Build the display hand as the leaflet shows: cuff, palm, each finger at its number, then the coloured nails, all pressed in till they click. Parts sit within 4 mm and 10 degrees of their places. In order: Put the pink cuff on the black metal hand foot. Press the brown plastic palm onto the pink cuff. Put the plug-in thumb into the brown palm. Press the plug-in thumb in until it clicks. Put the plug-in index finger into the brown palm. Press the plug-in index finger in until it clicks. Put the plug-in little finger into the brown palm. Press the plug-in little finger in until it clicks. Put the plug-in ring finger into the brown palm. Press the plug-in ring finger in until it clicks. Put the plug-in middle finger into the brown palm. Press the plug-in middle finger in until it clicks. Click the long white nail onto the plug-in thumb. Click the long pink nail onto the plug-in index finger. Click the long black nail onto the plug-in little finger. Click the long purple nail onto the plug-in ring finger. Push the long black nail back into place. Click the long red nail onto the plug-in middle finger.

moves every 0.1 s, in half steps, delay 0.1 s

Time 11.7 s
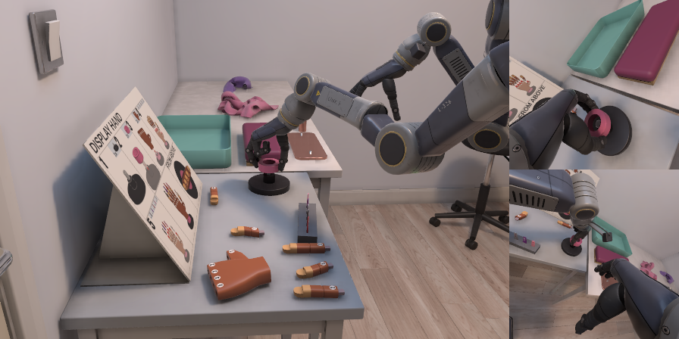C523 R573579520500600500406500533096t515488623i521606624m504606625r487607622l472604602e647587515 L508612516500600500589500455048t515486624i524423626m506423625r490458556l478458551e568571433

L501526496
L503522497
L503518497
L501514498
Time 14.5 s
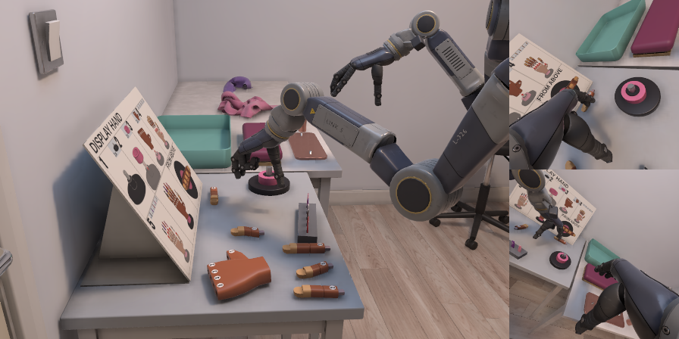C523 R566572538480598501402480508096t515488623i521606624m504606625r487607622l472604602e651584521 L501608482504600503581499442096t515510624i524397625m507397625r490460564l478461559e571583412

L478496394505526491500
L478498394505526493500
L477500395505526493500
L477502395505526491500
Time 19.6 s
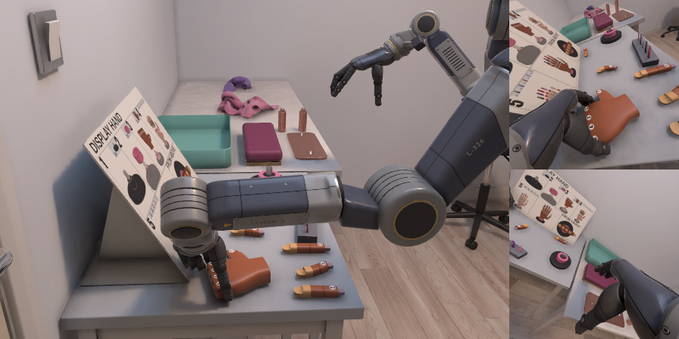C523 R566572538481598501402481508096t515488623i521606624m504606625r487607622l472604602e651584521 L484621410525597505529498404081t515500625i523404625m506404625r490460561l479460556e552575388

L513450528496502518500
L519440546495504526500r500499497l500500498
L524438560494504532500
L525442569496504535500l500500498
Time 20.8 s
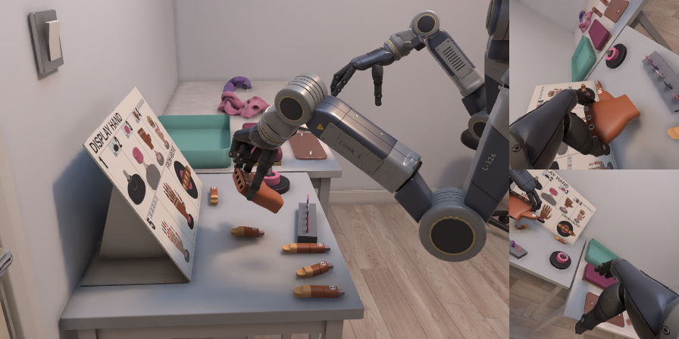C523 R566572538481598501402481508096t515488623i521606624m504606625r487607622l472604602e651584521 L496593453455589494519503402081t514500625i523404625m506404625r490458556l478458551e577589398

L530480586495504537500
L530482586495506537500
L527486587495506537500
L525490586493504536500
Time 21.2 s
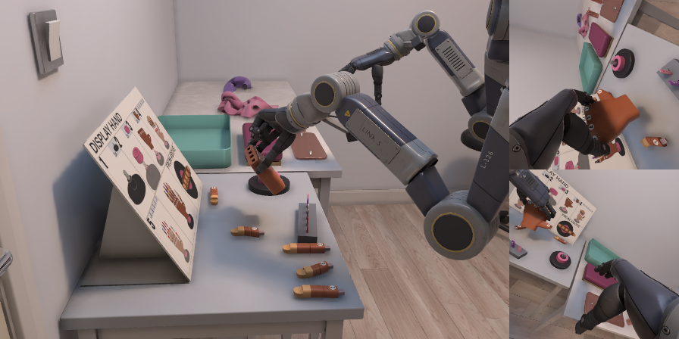C523 R566572538481598501402481508096t515488623i521606624m504606625r487607622l472604602e651584521 L502588473432573493515504401081t514500625i524404625m506404625r490458556l478458551e580589400

L525492586493504536500
L525494588495506537500
L525500588495506537500
L524504586495506537500
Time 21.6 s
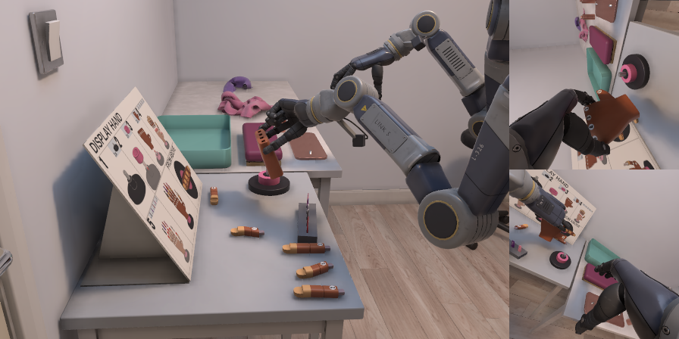C523 R566572538481598501402481508096t515488623i521606624m504606625r487607622l472604602e651584521 L507586493415552492510503401081t515500625i524404625m506404625r490458556l478458551e579588406

L518510584493504536500
L514516578494504534500
L511518562496504528500
L505516538497504518500
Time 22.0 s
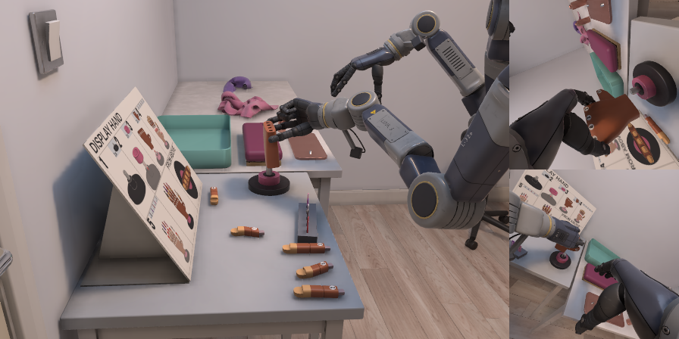C523 R566572538481598501402480508096t515488623i521606624m504606625r487607622l472604602e651584521 L510588511404528493507500400081t515500625i524404625m506404625r490458556l478458551e577585415

L501508520498502510500
hold
hold
hold
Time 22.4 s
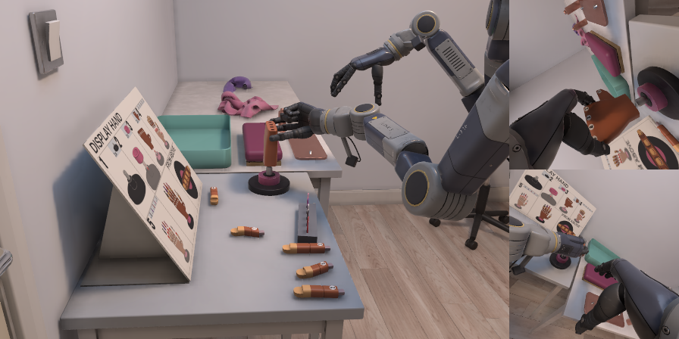C523 R566572538481598501402480508096t515488623i521606624m504606625r487607622l472604602e651584521 L511590516402521494506500400081t515500625i524404625m506404625r490458556l478458551e576584417

hold
hold
hold
L500498494
hold
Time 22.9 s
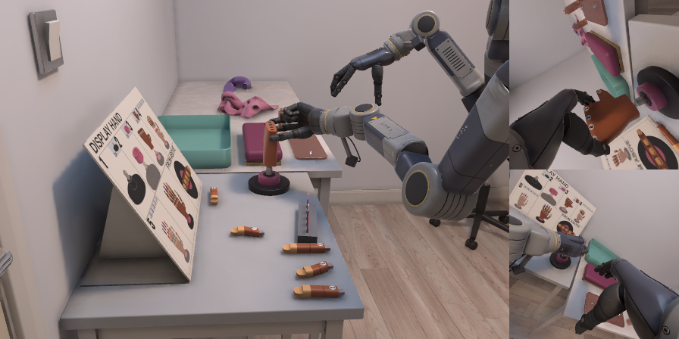C523 R566572538481598501402480508096t515488623i521606624m504606625r487607622l472604602e651584521 L510590515402521494506500400081t515500625i524404625m506404625r490458556l478458551e576584416

hold
hold
L501502498503500499500
L499506497
L500510496503500499500
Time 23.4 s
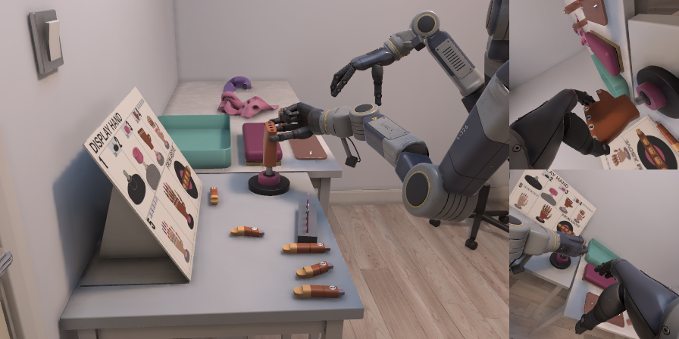C523 R566572538481598501402480508096t515488623i521606624m504606625r487607622l472604602e651584521 L510590515403522495506501400081t515500625i524404625m506404625r490458556l478458551e576584416

L500510496
L501510498
L501510498
L503512499
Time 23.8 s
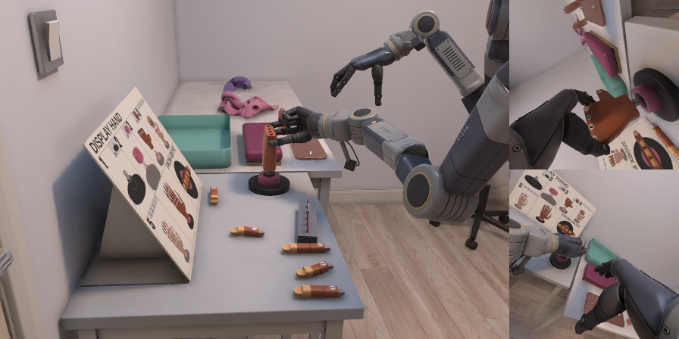C523 R566572538481598501402480508096t515488623i521606624m504606625r487607622l472604602e651584521 L510593515403522495506501400081t515500625i524404625m506404625r490458556l478458551e576584416

L501514498
L501512498
L501512496t502460496i499524500r500499500
L503514497
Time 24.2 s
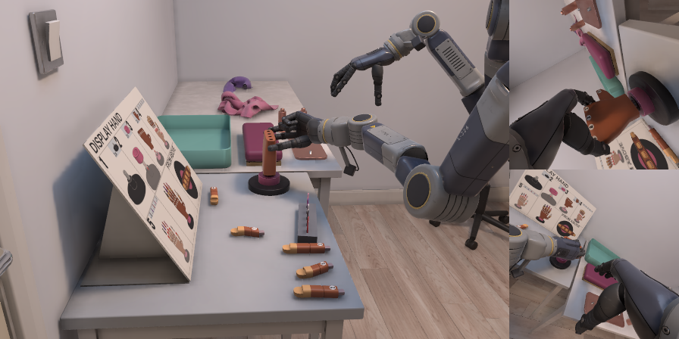C523 R566572538481598501402480508096t515488623i521606624m504606625r487607622l472604602e651584521 L510596515403522495506501400081t515500625i524404625m506404625r490458556l478458551e577585415

L501514498
L501518498
L501522496
L501524496499500497500t506458496i499522500m501520498
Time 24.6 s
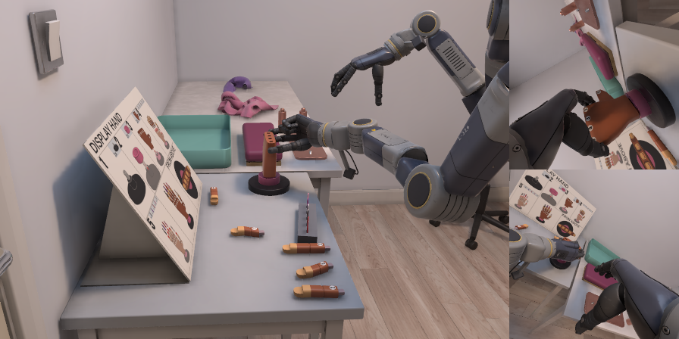C523 R566572538480598501402480508096t515488623i521606624m504606625r487607622l472604602e651584521 L510598515402521495506503400081t511501625i523405625m505405625r490457556l478458551e576584416

L501526496
Lt510458496m502521498
hold
Lt512458497
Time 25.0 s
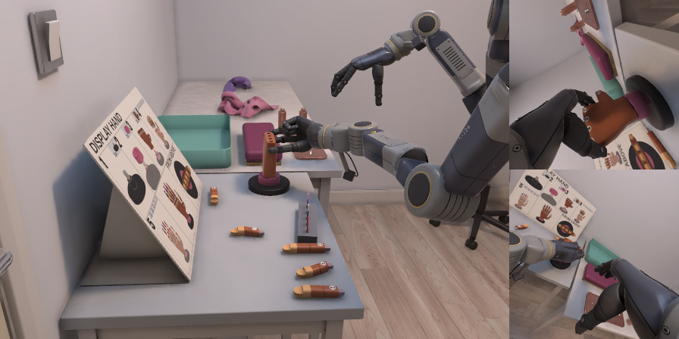C523 R566572538480598501402480508096t515488623i521606624m504606625r487607622l472604602e651584521 L510598516402521495506503400081t509501624i522406625m504405625r490457556l478458551e576584416

hold
Lt509468499i500516501m501515499
L500518494t503489501i500505501m501505500
L500516494t500501500i500499500m500499500
L500510496t500502500i500498500m501498500
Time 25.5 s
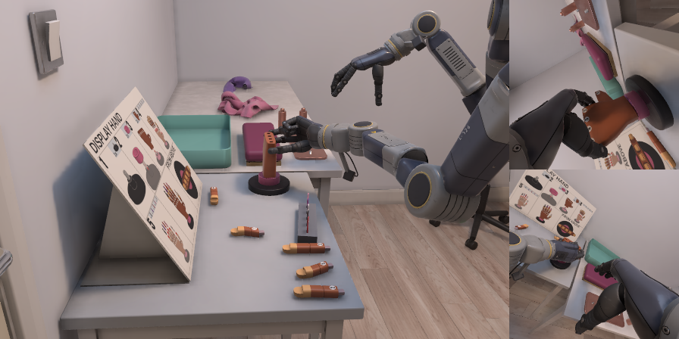C523 R566572538480598501402480508096t515488623i521606624m504606625r487607622l472604602e651584521 L510599515402521495505503400082t509502624i522405625m504404625r490457556l478458551e576584416

L501498496t501503500i500497500m500498500
L501486496t500504500i500495500m500496500
L504486495t503506500i501494500m501495500r500502503l500500503
L506488496t504504500i501495500r500501503l500501503
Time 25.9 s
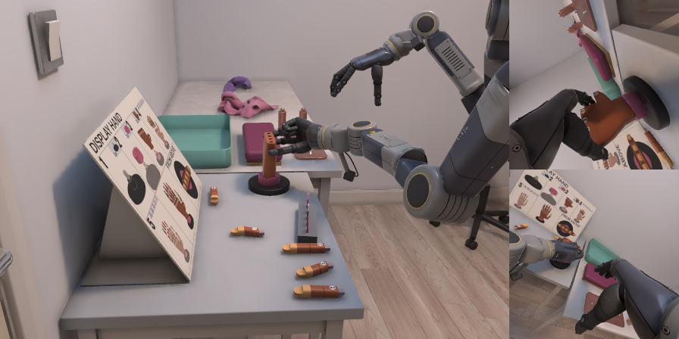C523 R566572538481598501402480508096t515488623i521606624m504606625r487607622l472604602e651584521 L510599515403522495506502400091t509506624i522401625m504400625r490457556l478458551e577585415

L511492498t505502500m502497500r500502507l501502506
L523486500i501500500r500500504l500501504
L536480501t502500500r500500504l500500503
L536480501r500500502l500500502
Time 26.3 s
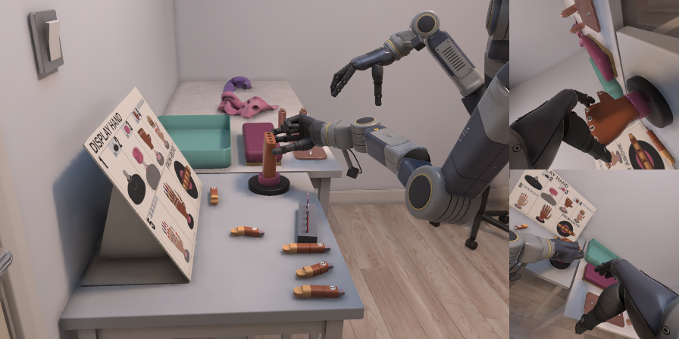C523 R566572538481598501402481508096t515488623i521606624m504606625r487607622l472604602e651584521 L514596515403522495506502400096t514509624i523398626m506397625r490459562l478460557e578585415

L528484500t501500500r500500502
L516492497
L505498498r500501502l500500501
L501498498
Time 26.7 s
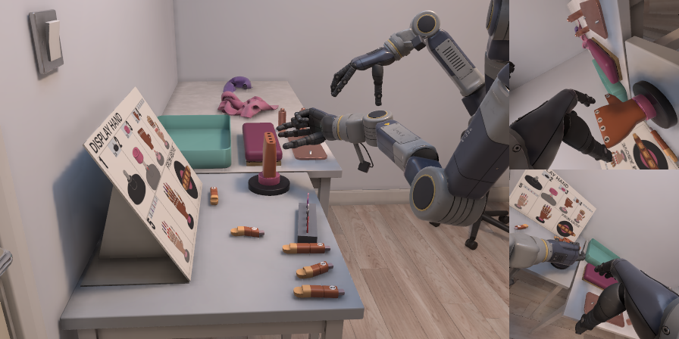C523 R566572538480598501402480508096t515488623i521606624m504606625r487607622l472604602e651584521 L519594515403523495506502400096t515509624i523399626m506396625r490459564l478460558e579586415

hold
Ll501501501
Li499498499m500507500
Lt500501500i496497499m499529494
Lt500502499i493496498m499553473
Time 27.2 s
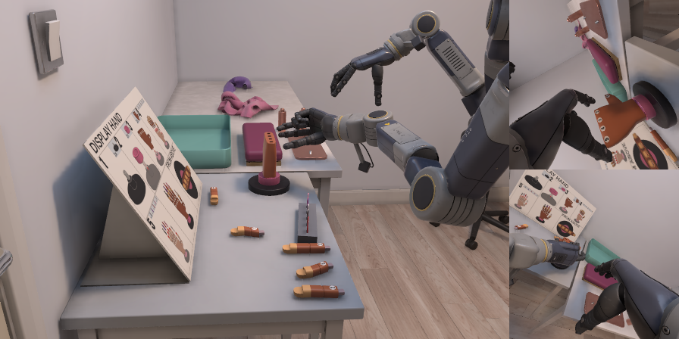C523 R566572538481598501402480508096t515488623i521606624m504606625r487607622l472604602e651584521 L518594515403522495506502400094t515509624i523399626m506400625r490460566l479461560e579586415

Lt500502499i493495498m500549456
Lm501529460
Lm501509478
Lt500501500m501502493
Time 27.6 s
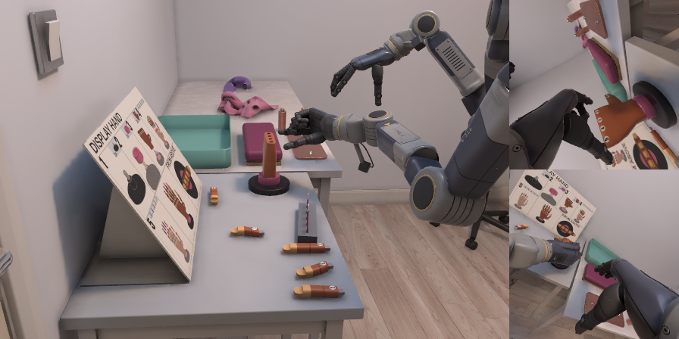C523 R566572538481598501402480508096t515488623i521606624m504606625r487607622l472604602e651584521 L518594515403522495506502400071t515511623i515395624m506455582r490460566l479461560e579586415

Lm500501494
hold
L501496496501500498500t500488502i500506502
L504488495500500494500i500511502
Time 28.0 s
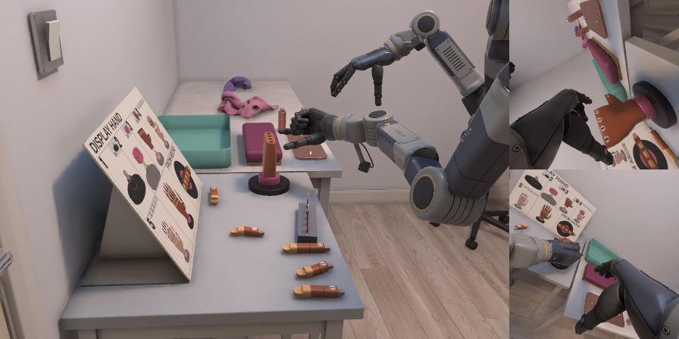C523 R566572538481598501402480508096t515488623i521606624m504606625r487607622l472604602e651584521 L518594515403523495506502400072t515512623i515395624m506456575r490460566l479461560e579586415

L502476490502500488500t500488501i500512501
L500462478503498480500t500490500i500511500
L496458464502498473500t500491499i500509499
L488464451504500467500t500490500i500511500
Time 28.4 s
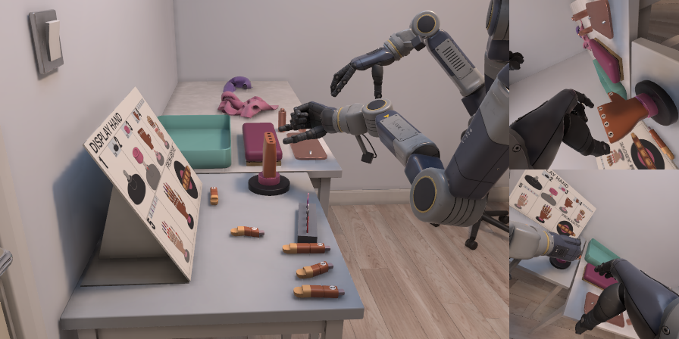C523 R566572538481598501402480508096t515488623i521606624m504606625r487607622l472604602e651584521 L519588512406534495507502400048t515497625i515409626m506456574r490460566l479461560e579586414

L481476442504500465500t500489500i500512500
L474488437503498465500t500489500i500512500
L473498436503498465500t500490500i500512500
L470504438504498465500t500491500i500505500
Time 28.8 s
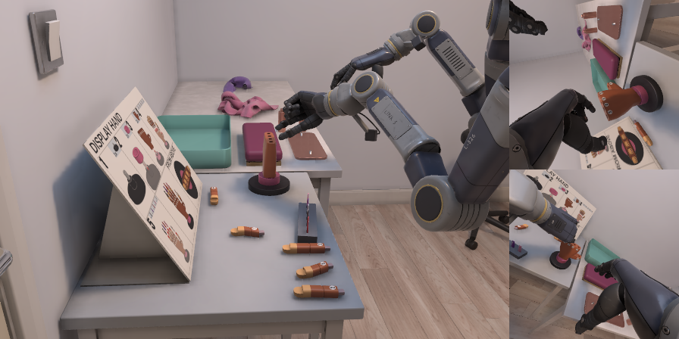C523 R566572538480598501402480508096t515488623i521606624m504606625r487607622l472604602e651584521 L514585500418558495507502400029t515484625i515424625m506456574r490460566l479461560e578587410

L469508439504498465500t500493500i500505500
L469512439503498465500t500497500
L467514439503498465500t500499499i500504499
L467518441504498465500t501488497i501514497m500500498r500500498l500499498
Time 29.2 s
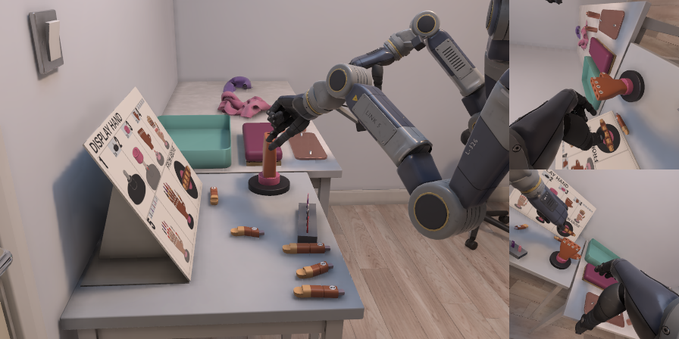C523 R566572538480598501402480508096t515488623i521606624m504606625r487607622l472604602e651584521 L508588487436577496509502400018t515477625i515430625m506457574r490460566l479461560e575587407

L469522441504498465500t500496499i500503499m501500500r499500500l500499500
L469524441503500465500t501489498i501510498m500500498r500500498l500500498
L468524443503500463500t499506502i499493502m500500502r500500501l500501501
L467528445505498463500
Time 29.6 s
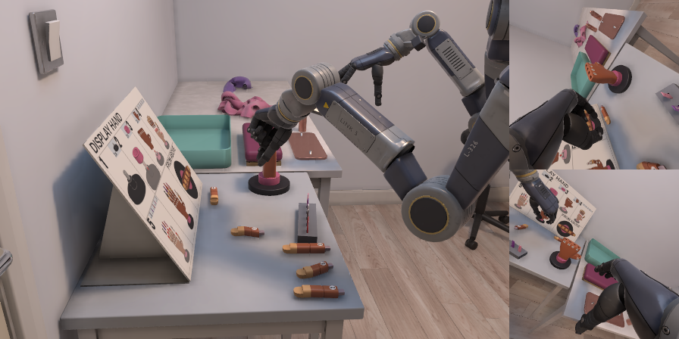C523 R566572538480598501402480508096t515488623i521606624m504606625r487607622l472604602e651584521 L501594475459591498510502401006t516468623i516438624m506457573r490460565l479461558e570585406

L467530445504498465500m500500502
L469534446503498465500t500503500
L470536450503498465500
L471542453504500467500
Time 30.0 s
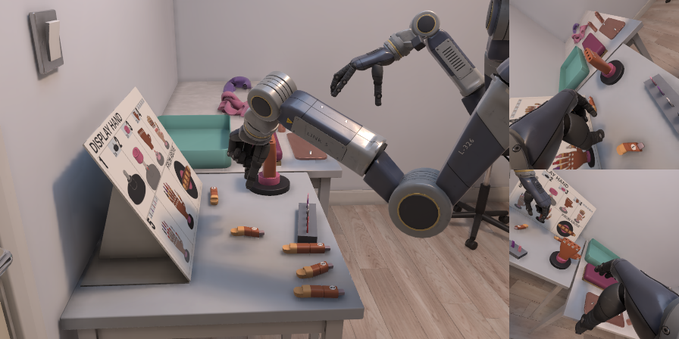C523 R566572538480598501402480508096t515488623i521606624m504606625r487607622l472604602e651584521 L494601463486599500512501401016t515475625i515431626m506457575r490460566l479461559e562581405

L474544456504500467500
L479546464503498469500
L484542475503498474500
L491530484503500482500
